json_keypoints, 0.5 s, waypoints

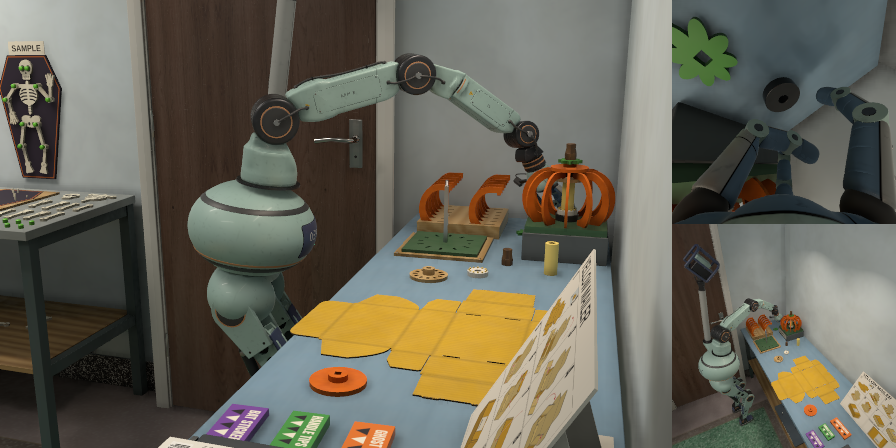R 716 231 838, 44 7 -90, 87 20 44, 67, tips 0 28 102, 42 25 147, -42 25 147. Base. Camera 447 -1857 1307, -16 96 -24, 99 17 -1
{"arm": {"points": [663.2, 221.9, 945.1, 677.7, 222.0, 818.2, 754.0, 239.8, 857.1], "thumb": [0.0, 27.9, 101.8], "index": [42.0, 24.6, 146.7], "middle": [-42.1, 24.5, 146.7]}, "base": [0.0, 0.0, 0.000]}

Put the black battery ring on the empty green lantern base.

{"arm": {"points": [660.9, 218.8, 892.3, 678.4, 222.5, 765.7, 755.1, 235.5, 807.5], "thumb": [0.0, 27.8, 101.8], "index": [42.8, 24.9, 146.9], "middle": [-42.8, 24.9, 146.9]}, "base": [-0.1, -0.1, 0.000]}
